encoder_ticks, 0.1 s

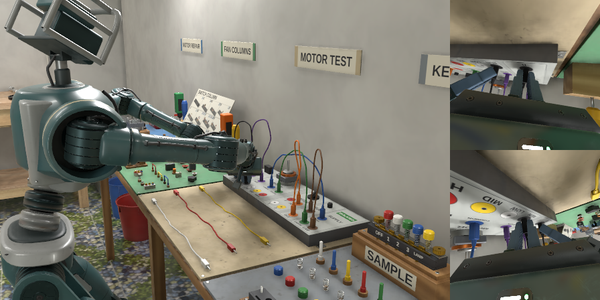R joints 79 4 -99 60 90 -30 -6, 599 133 57, 36 63 -69, -87 49 -1, 11. L joints 84 52 -106 99 43 -34 55, 593 214 57, 69 -24 -68, 34 94 1, 11. Torso joints 363. Base. Camera -63 -1224 572, 38 89 -26, 92 -40 -1
2952,2095,920,2735,3070,1706,1976,11,3001,2643,841,3174,2539,1665,2668,11,363,0,0,2048

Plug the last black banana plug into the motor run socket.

2945,2080,914,2707,3090,1696,1956,0,3000,2631,829,3156,2565,1671,2651,0,360,0,0,2048
